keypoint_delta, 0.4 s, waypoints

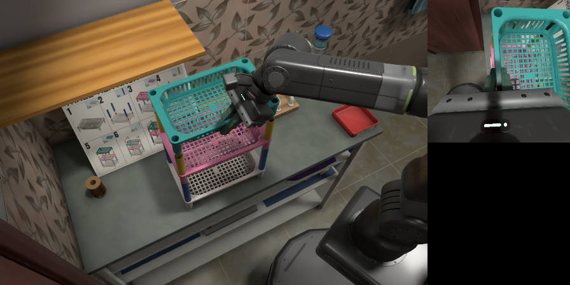R 9 624 455, -54 84 -9, -42 -17 89, 10. Camera 1000, -2 83 55, 100 2 0

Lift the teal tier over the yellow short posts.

R499512499497499510505502494
